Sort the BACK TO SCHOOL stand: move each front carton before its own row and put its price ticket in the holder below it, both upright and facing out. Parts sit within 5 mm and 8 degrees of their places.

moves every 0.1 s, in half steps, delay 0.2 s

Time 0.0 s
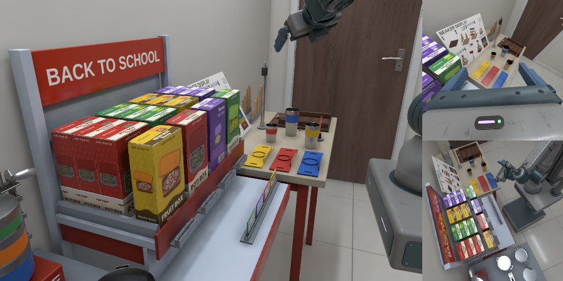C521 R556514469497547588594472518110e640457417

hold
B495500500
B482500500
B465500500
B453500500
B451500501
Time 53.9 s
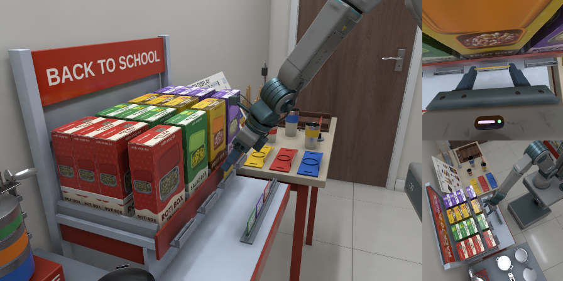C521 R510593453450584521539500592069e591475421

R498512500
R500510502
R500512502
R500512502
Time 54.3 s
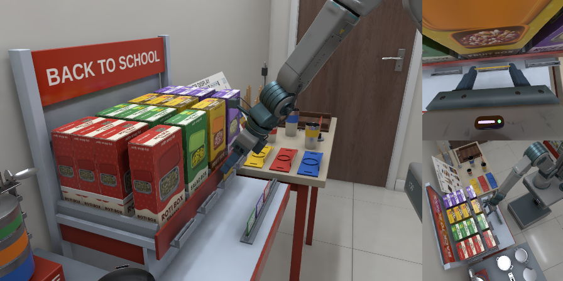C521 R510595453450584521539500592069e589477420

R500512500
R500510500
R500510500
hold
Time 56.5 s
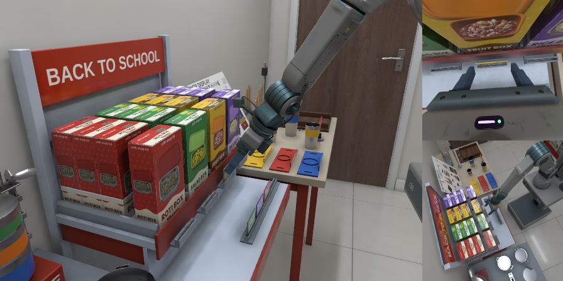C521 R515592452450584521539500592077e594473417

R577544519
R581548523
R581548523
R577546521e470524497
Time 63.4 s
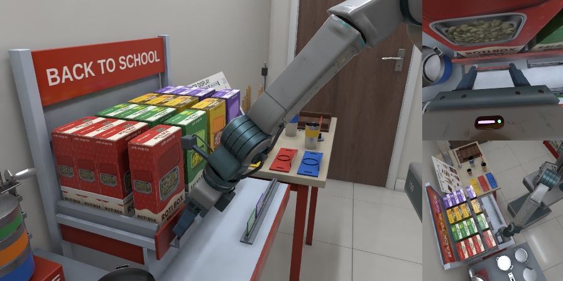C521 R484598394450584521539500592069e579490388

hold
R500500500500500500510
R500500500500500500508
hold
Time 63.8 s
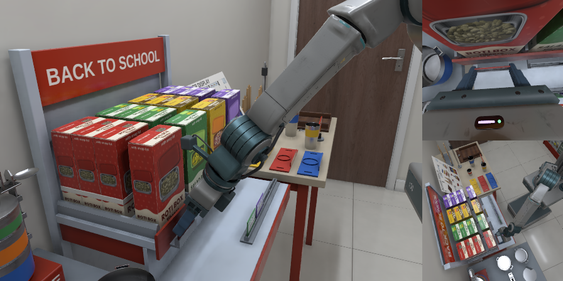C521 R484598394450584521539500592078e579490388

hold
R502498500
R512482496498502498500
R526464493
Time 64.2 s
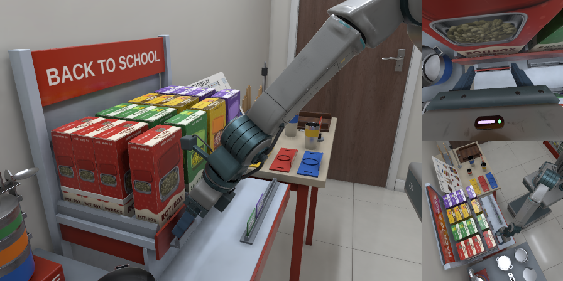C521 R485598394451584521539500592077e579490388

R538462500
R548478510
R557504530
R566522549502500502497
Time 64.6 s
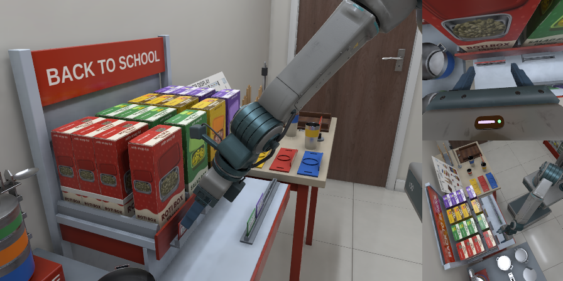C521 R492592394451585521539500592077e585483389

R576534559
R580538559
R582540563
R582540563502500500500
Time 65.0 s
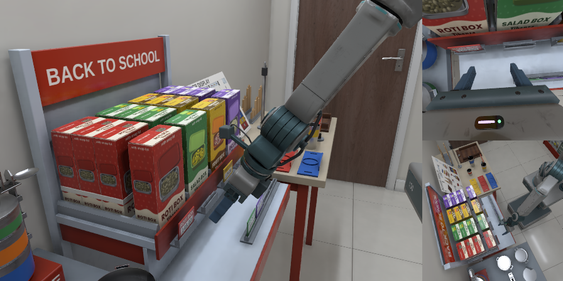C521 R509599406450584521539500592074e591480382

R580536561e505532428
R574534555502500502500e498534446
R558526546e491530466
R541520532e491524478
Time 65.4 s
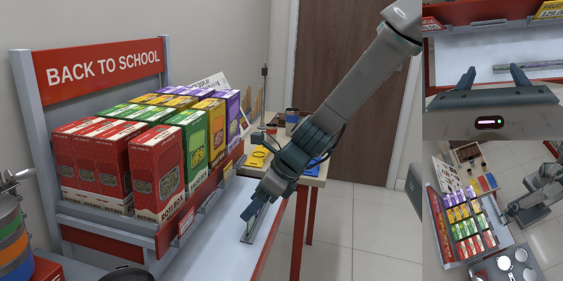C521 R525606418450584521539500592074e592486369

R519510515e494512490
R506504506
R500500502
hold
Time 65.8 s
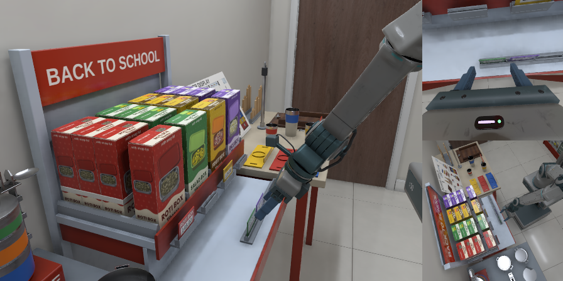C521 R529608421449584522539500592074e591489366

R500504500
R492518504
R484534505
R478540507
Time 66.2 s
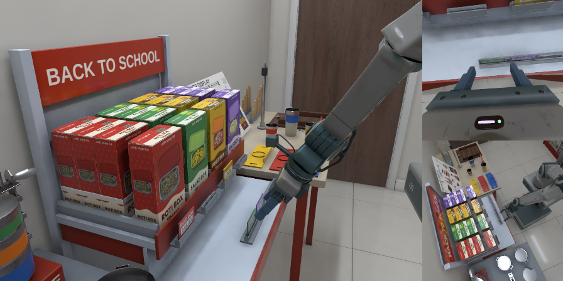C521 R528611422450584522539500592074e590491365

R480536507
R482530507
R486526505
R492516504
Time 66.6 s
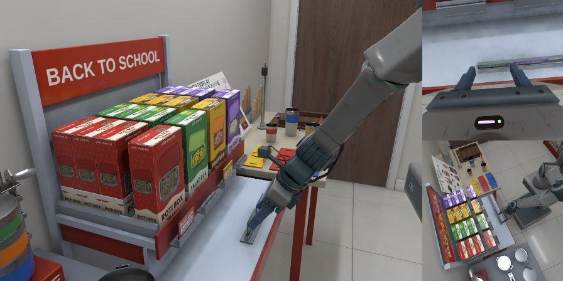C521 R524618423450584522539500592074e583499364

hold
hold
R500498500500500500492
hold
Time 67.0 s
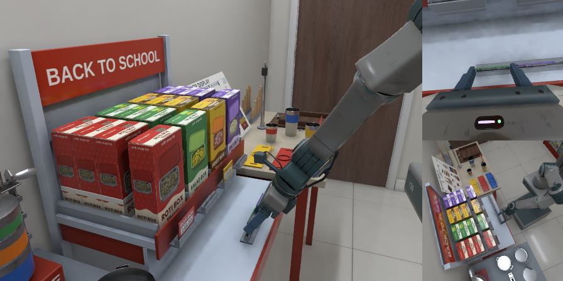C521 R523619423450584522539500592074e581501364

hold
hold
R500474500500500500495
R498448500
R490428502
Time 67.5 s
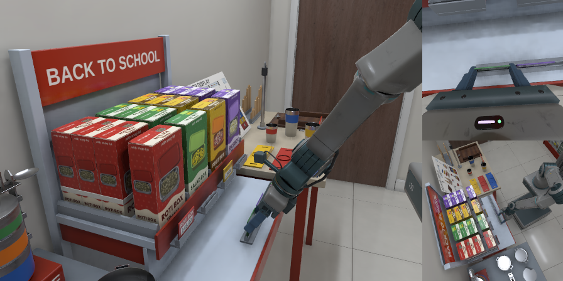C521 R523618423450584522539500592069e582499365

R476426503
R450426502
R430430499
R416438499498500500500
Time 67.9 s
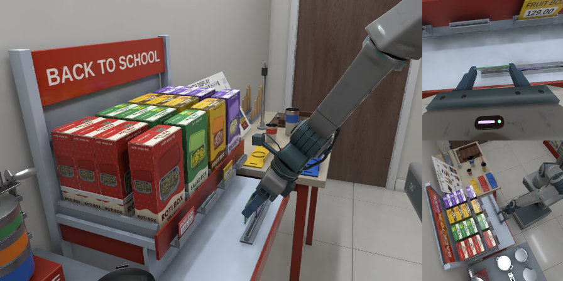C521 R519604423450584522539500592069e589484377

R414450497
R428470501
R448492500
R474504499
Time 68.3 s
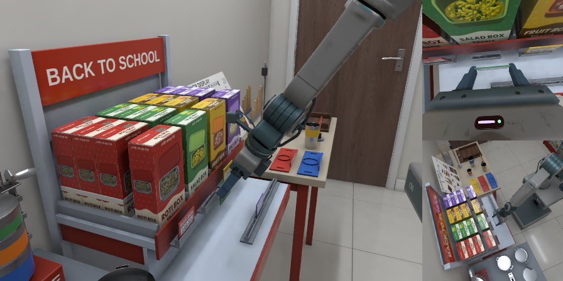C521 R503592423450584522539500592069e588477403

hold
hold
R500500498
hold
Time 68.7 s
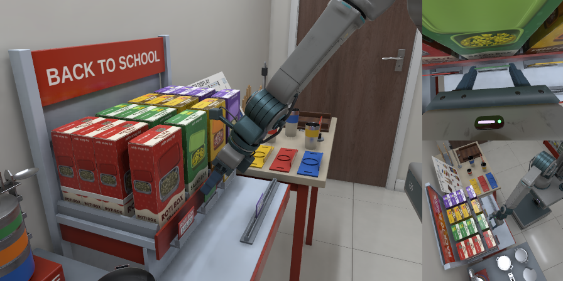C521 R498592424450584521539500592069e586479405

R500502500
R500506500
R500510500
R498512500
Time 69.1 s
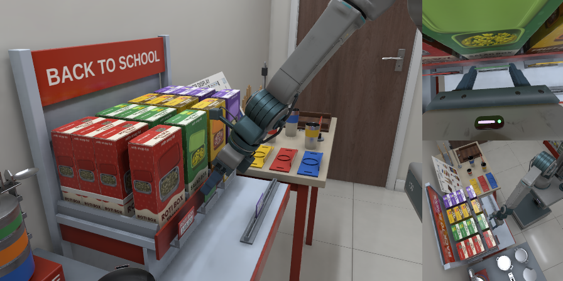C521 R498593423450584521539500592069e586479405

R500510500
R498510500
R500512500
R500512500
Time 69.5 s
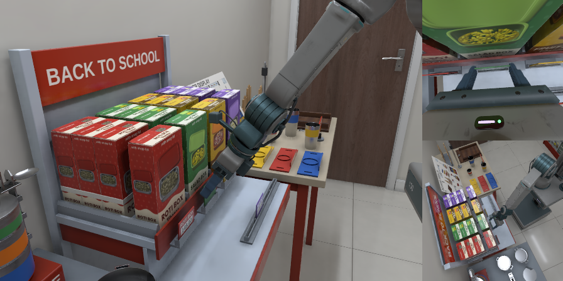C521 R497595423450584521539500592069e584481403

R500512500
R500512500
R500510500
hold
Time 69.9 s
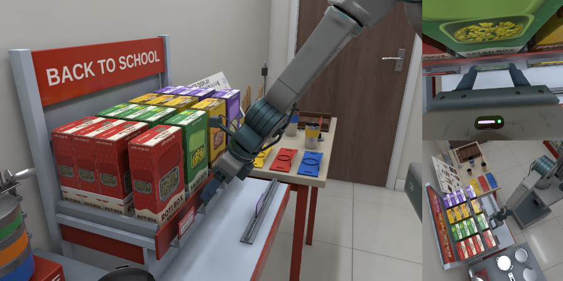C521 R497598423450584521539500592069e583482401

R500504500500500500500
hold
hold
R500504500500500500510
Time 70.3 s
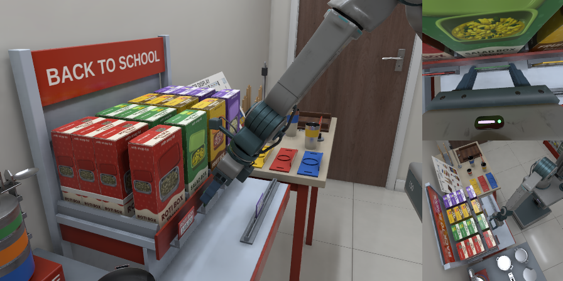C521 R497598423450584522539500592069e583483400

R500504500500500500508
hold
hold
R504494500
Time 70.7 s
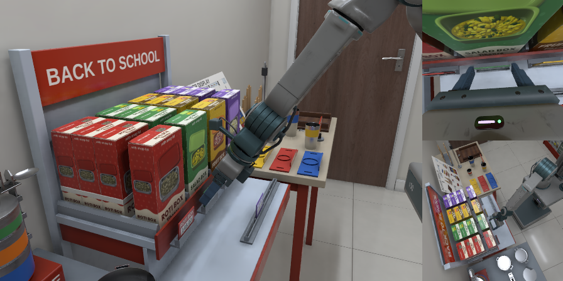C521 R497599423450584522539499592077e582483399

R516476495
R530460491
R542464498
R552486510
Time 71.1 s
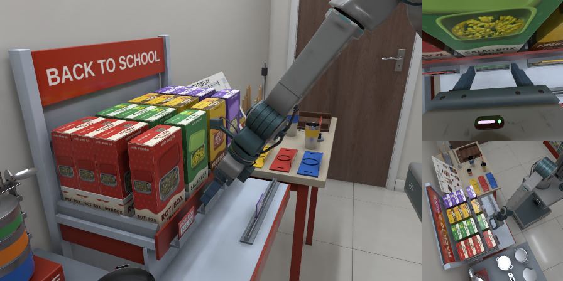C521 R499596423449583522539500592077e586479400

R565516527498500498500
R578536539498500498497e505514422
R586546548500500498500e494532412
R586546550
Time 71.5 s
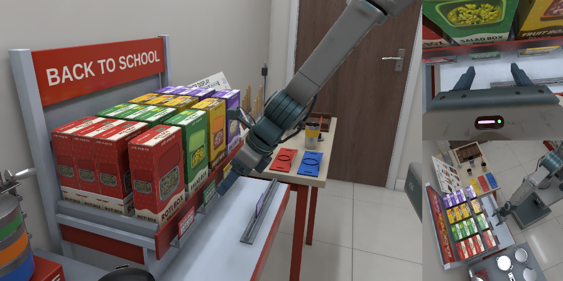C521 R514596427450584521539501592074e591477391

R586544550
R580540547
R565532537
R543524526500500498500
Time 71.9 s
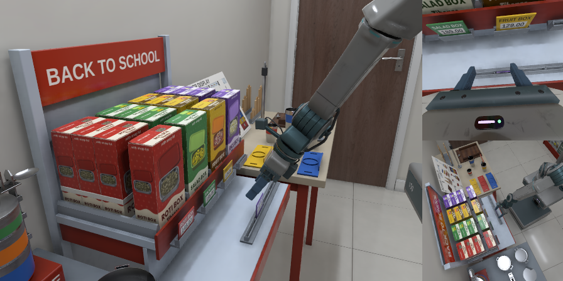C521 R531605437450584521539500592074e587486378

R521512513
R508504504
hold
hold
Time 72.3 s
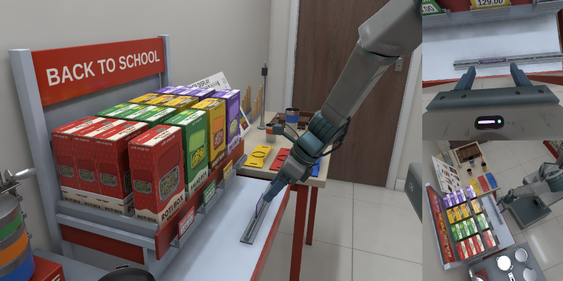C521 R537608440451584521539500592074e584489377

R490518504
R482536505
R478542507
R480536507
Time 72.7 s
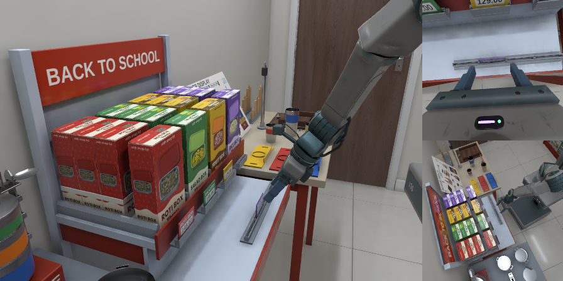C521 R536611440451585521539500592074e581493377

R484530509
R486526507
R490516504
hold
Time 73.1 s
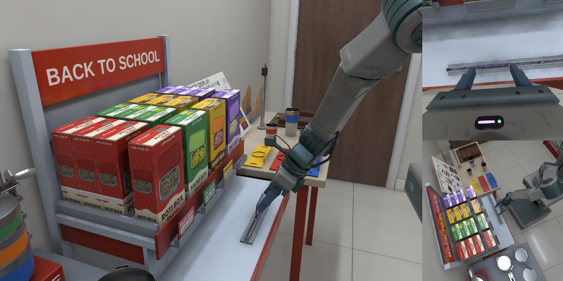C521 R532619442451585521539500592074e575500377

hold
R500498500500500500492
hold
hold
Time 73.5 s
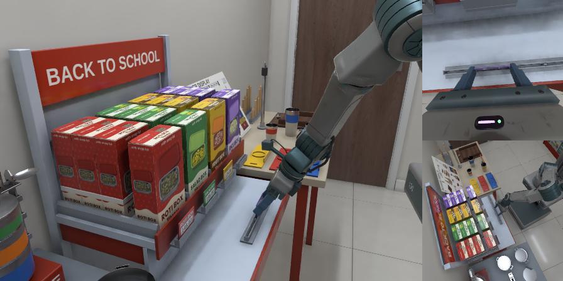C521 R531619442451585521539500592069e574501377

hold
R500500500500500500495
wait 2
R500476500
R500452502
R498436508
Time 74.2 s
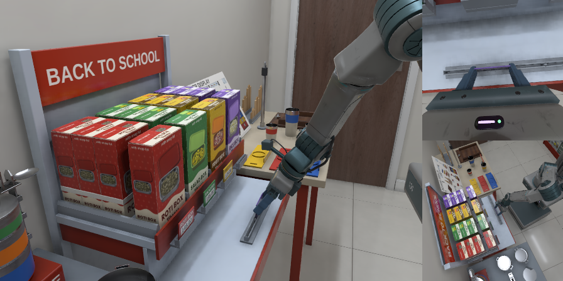C521 R531618442451585521539500592069e575499378

R491434516
R483436535
R480442557
R483450579e513466575
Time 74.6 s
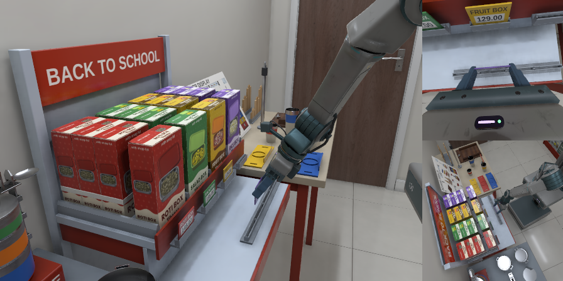C521 R529604446451585521539500592069e584485386

R490460592
R494466596
R494468596
R490474592
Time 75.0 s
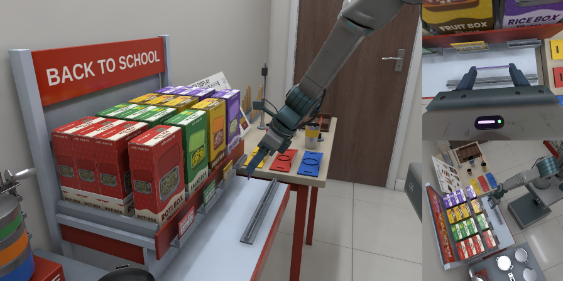C521 R527595464451585521539500592069e586480402

R487486582e480516541
R482498561
R480504539
R489504520
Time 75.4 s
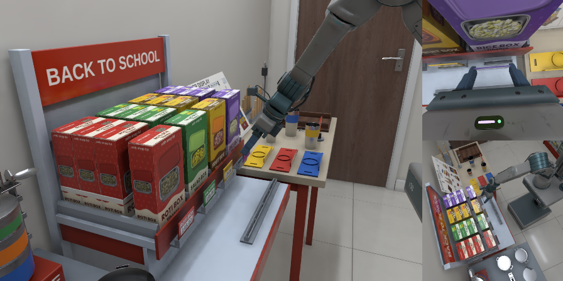C521 R524592481451585521539500592069e583482412

hold
hold
hold
hold
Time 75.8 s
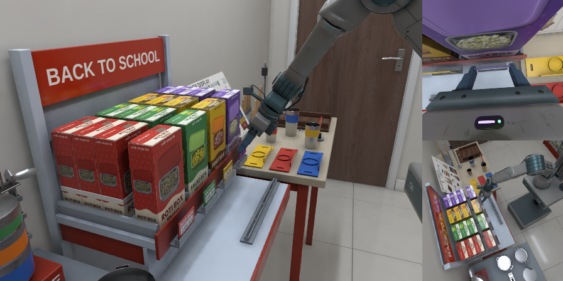C521 R523593483451585521539500592069e581484413

hold
R498504500
R498510500
R498512500
R500512500
R500512500
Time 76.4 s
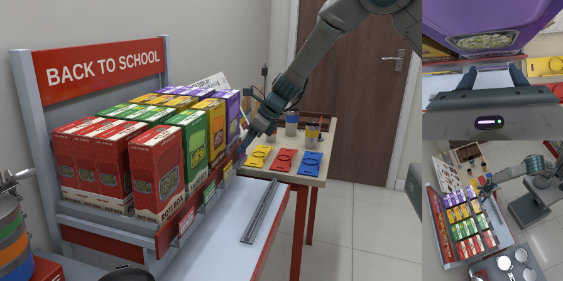C521 R523594483451585521539500592069e580485413

R500512500
R500512500
R500512500
R500512500
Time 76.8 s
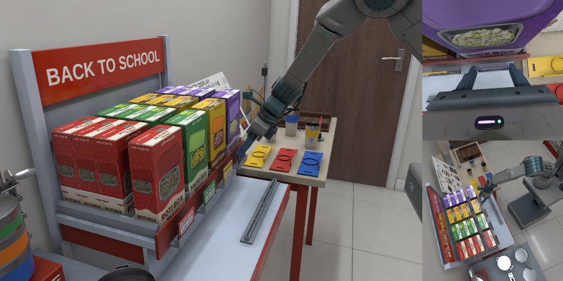C521 R523596483451585521539500592069e579486414

R500510500
hold
hold
R500504500500500500510
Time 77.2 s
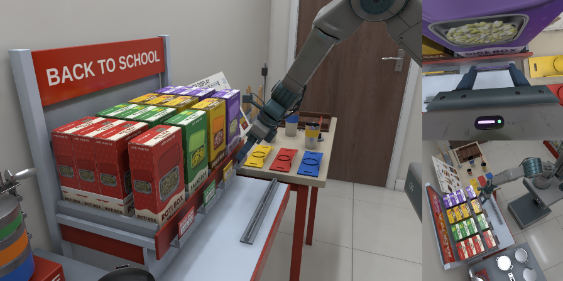C521 R523598483451584521539500592069e578487414

R500504500500500500508
hold
hold
hold
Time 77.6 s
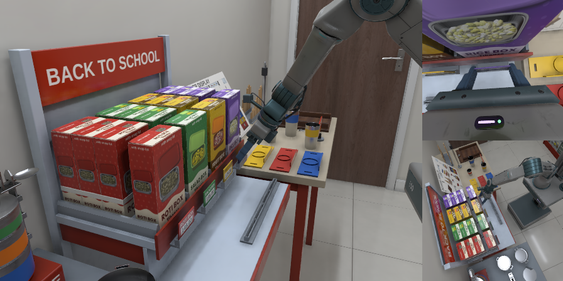C521 R523598483450584521539500592069e578487414

hold
R506492498
R518472495
R533450487500500500504
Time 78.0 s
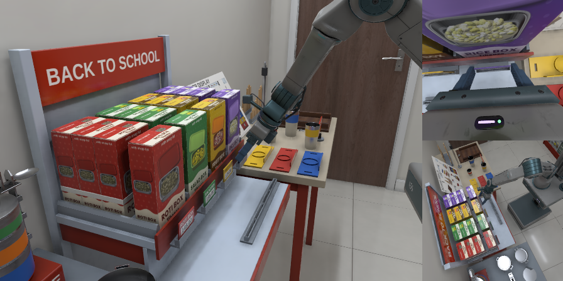C521 R523599483451584521539500592077e578487414

R551436480
R563432473500500500508e577434479
R571432471e587434479
R571440471498500500503
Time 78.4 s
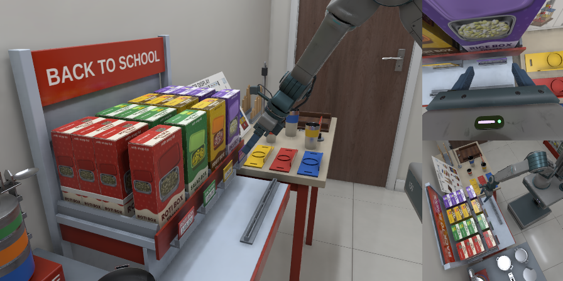C521 R531588480451584521539500592087e590475411

R559454476
R539470486500500498500
R516488493
hold
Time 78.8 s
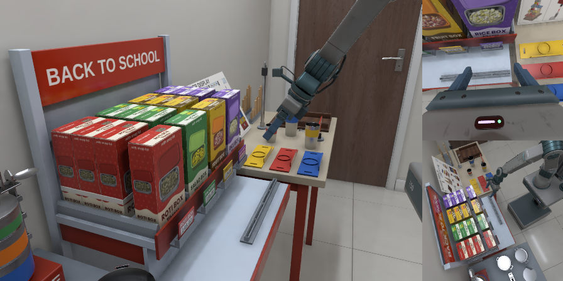C521 R544576474450584521539500592090e607465409

R500500500
hold
hold
hold
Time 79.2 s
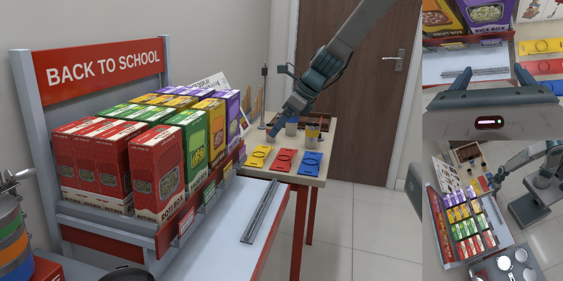C521 R545576474451585521539500592090e608464409

hold
hold
hold
hold
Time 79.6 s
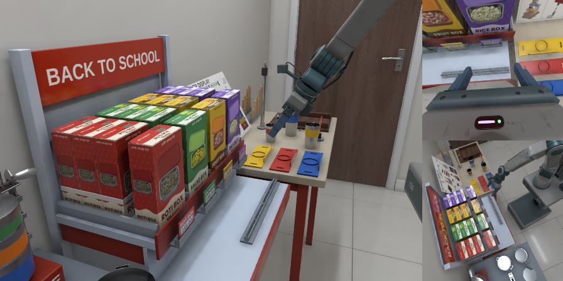C521 R545576474451585521539500592090e608465409

hold
hold
hold
hold
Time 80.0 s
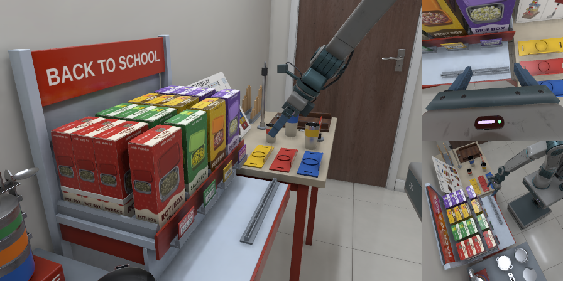C521 R545576474451585521539500592090e608465409

done
